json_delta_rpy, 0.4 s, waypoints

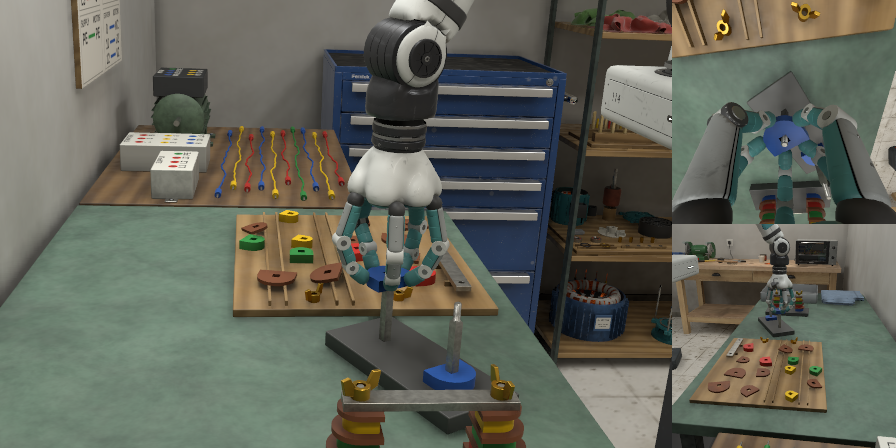R 520 189 110, 1 -2 -100, -51 86 -2, 40, tips 0 -30 145, 29 -9 146, 14 24 145, -14 23 145, -29 -10 146. Base. Camera 672 1071 451, -9 -95 -31, -100 9 4

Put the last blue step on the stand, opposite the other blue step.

{"arm": {"position": {"x": -0.9, "y": -1.4, "z": -43.1}, "rotation": {"roll": -0.1, "pitch": 0.1, "yaw": 0.0}, "grip": 0.16, "thumb": {"thumb_x": 0.0, "thumb_y": 10.4, "thumb_z": -4.6}, "index": {"index_x": -16.0, "index_y": 8.0, "index_z": -8.0}, "middle": {"middle_x": 2.0, "middle_y": -14.0, "middle_z": -4.0}, "ring": {"ring_x": -1.8, "ring_y": -14.3, "ring_z": -4.6}, "little": {"little_x": 14.0, "little_y": 8.0, "little_z": -7.0}}, "base": {"forward": 0.0, "left": -0.1, "turn_left": 0.0}}
